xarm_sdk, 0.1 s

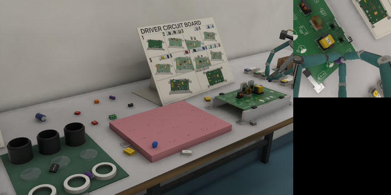R 223 -718 98, 53 -21 -82, -2 -97 23, 12, tips 0 -12 199, 9 5 199, -12 8 199. Base. Camera 81 426 457, 46 -80 -38, -87 -50 0
arm.set_servo_cartesian([223.0, -718.0, 98.2, 164.2, -31.5, 7.0])
arm.set_gripper_position(57)
arm.move_thumb(0.0, -11.8, 199.4)
arm.move_index(9.3, 5.1, 198.8)
arm.move_middle(-12.2, 7.7, 199.4)
base.move(0.0, 0.0, 0.0)

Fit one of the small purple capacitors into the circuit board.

arm.set_servo_cartesian([215.9, -723.5, 72.3, 160.4, -30.8, 10.8])
arm.set_gripper_position(45)
arm.move_thumb(0.0, -10.5, 199.7)
arm.move_index(9.0, 4.9, 198.7)
arm.move_middle(-10.5, 6.4, 198.8)
base.move(0.1, 0.0, 0.0)
